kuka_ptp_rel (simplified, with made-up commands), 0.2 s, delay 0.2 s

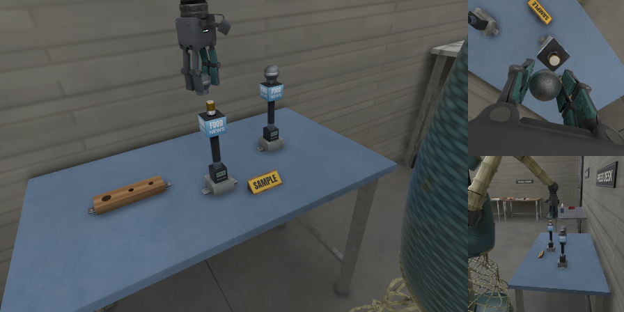R joints 155 -10 16 104 2 -48 13, 690 -5 326, 1 0 -100, -8 100 0, 49. Torso joints 594. Base. Camera 167 455 526, 58 -62 -53, -75 -66 -6

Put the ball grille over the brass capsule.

PTP_REL {A1 0.13, A2 1.39, A3 1.70, A4 1.44, A5 -2.72, A6 0.66, A7 -4.91}
GRIP(35.0)
